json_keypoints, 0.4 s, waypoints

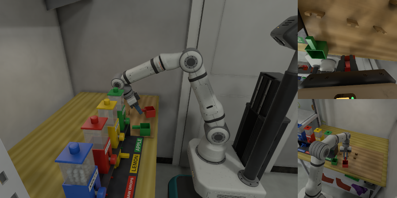R 478 -100 85, -48 -16 -86, 32 -95 0, 13. Base. Camera 376 688 549, 6 -90 -43, -100 -8 2
{"arm": {"points": [535.4, -81.7, 189.1, 472.9, -84.6, 85.3, 483.4, -116.2, 85.2]}, "base": [0.0, 0.0, 0.000]}

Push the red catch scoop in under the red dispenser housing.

{"arm": {"points": [505.7, -67.2, 205.9, 448.3, -91.2, 102.3, 464.6, -113.5, 102.2]}, "base": [-0.1, 0.0, 0.000]}
